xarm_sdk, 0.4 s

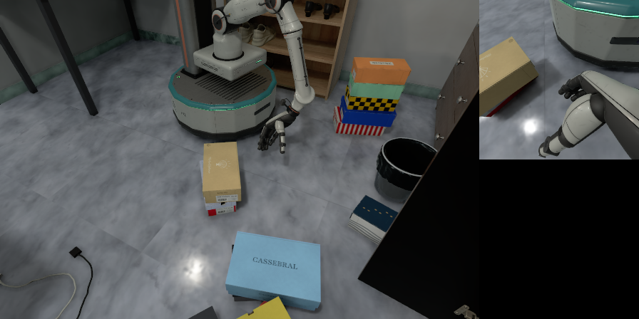R 525 -190 137, 32 -60 -74, -90 6 -44, 130, tips 21 -10 177, 30 142 178, 6 142 178, -18 143 173, -39 143 148. Base. Camera 1130 -1033 1060, -50 51 -70, 73 68 -2
arm.set_servo_cartesian([525.2, -190.2, 137.4, -149.1, -31.0, -111.2])
arm.set_gripper_position(813)
arm.move_thumb(21.4, -9.6, 176.6)
arm.move_index(30.0, 142.0, 178.1)
arm.move_middle(5.6, 142.3, 177.7)
arm.move_ring(-17.6, 143.1, 172.8)
arm.move_little(-39.5, 142.6, 148.3)
base.move(0.0, 0.0, 0.0)

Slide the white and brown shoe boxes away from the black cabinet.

arm.set_servo_cartesian([525.1, -190.2, 137.1, -149.2, -31.1, -111.2])
arm.set_gripper_position(811)
arm.move_thumb(21.4, -9.7, 175.9)
arm.move_index(30.2, 141.6, 177.9)
arm.move_middle(5.4, 141.9, 178.0)
arm.move_ring(-17.6, 143.2, 172.9)
arm.move_little(-39.5, 142.5, 148.5)
base.move(101.6, 32.8, -10.9)
